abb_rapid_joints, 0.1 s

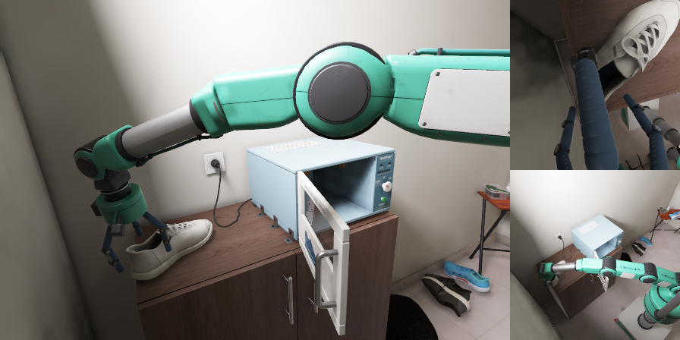R joints -44 68 6 34 -14 70 16, 826 685 74, 20 -12 -97, 52 -83 21, 128. Torso joints 287. Camera 116 638 486, 88 -38 -30, -41 -91 -7
MoveAbsJ [-44.4,67.8,6.0,33.7,-13.9,69.9,16.5], vmax, fine, tool0;
g_MoveTo 127.8;
Set_torso [287.0];

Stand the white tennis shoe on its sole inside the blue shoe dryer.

MoveAbsJ [-44.1,69.2,6.4,33.2,-14.1,68.3,16.3], vmax, fine, tool0;
